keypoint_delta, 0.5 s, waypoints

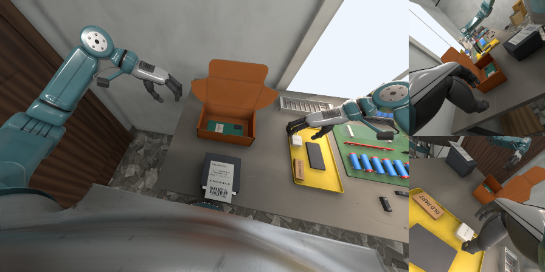R 369 442 263, 0 100 0, -98 0 20, 71, tips 15 4 124, 21 90 126, 4 89 125. L -128 352 363, 21 98 0, -98 21 2, 46, tips 15 -16 124, 21 -77 125, 4 -78 125. Base. Camera 1303, 0 86 51, 100 0 0

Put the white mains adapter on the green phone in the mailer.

R500527500480499504520499497t500513500i500489500m500491500 L500500500504499500496501500t500500500i500499500m500499500
